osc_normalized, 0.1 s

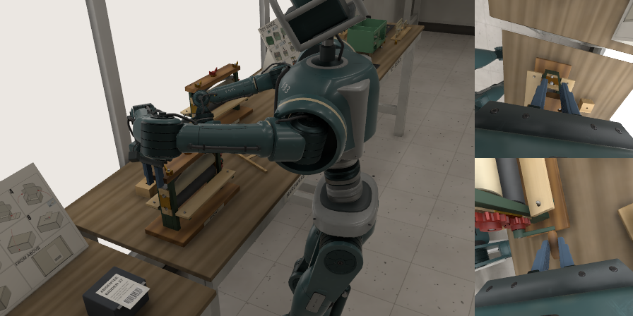R 455 -248 84, -26 51 -82, 88 -23 -41, 18. L 488 125 216, 0 0 -100, 97 -26 0, 25. Base. Camera -92 1188 986, 26 -82 -51, -96 -27 -5

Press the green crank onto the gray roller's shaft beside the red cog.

[0.000, 0.000, 0.000, 0.000, 0.000, 0.000, 1.00, 0.000, 0.000, 0.000, 0.000, 0.000, 0.000, 0.54, 0.000, 0.000, 0.000]
